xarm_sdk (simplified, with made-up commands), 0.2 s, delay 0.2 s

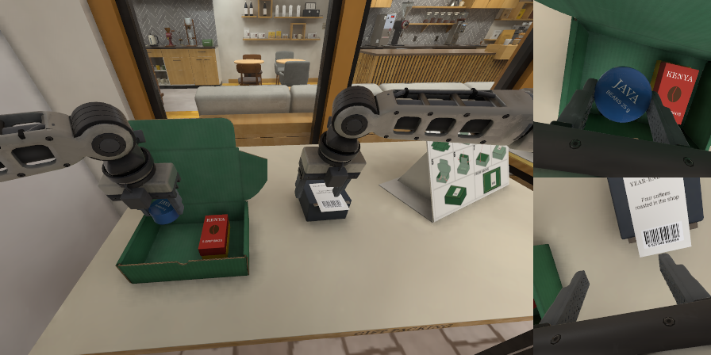R 423 -249 147, 25 -2 -97, -22 -98 -4, 82. L 482 90 139, 25 -6 -97, -24 -97 0, 56. Base. Head -18 37. Camera 123 -27 452, 76 -25 -60, -31 -95 0
right.set_servo_cartesian([422.6, -249.3, 147.4, -177.6, -14.5, -13.2])
right.set_gripper_position(630)
left.set_servo_cartesian([482.4, 90.0, 139.2, -179.9, -15.0, -13.6])
left.set_gripper_position(435)
base.move(0.0, 0.0, 0.0)
head.move(-18.0, 36.8)

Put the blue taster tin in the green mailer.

right.set_servo_cartesian([506.0, -310.8, 135.9, -178.9, -14.6, -13.2])
left.set_servo_cartesian([483.0, 89.6, 139.4, -179.9, -14.8, -13.6])
left.set_gripper_position(390)
base.move(-0.1, 0.0, 0.0)
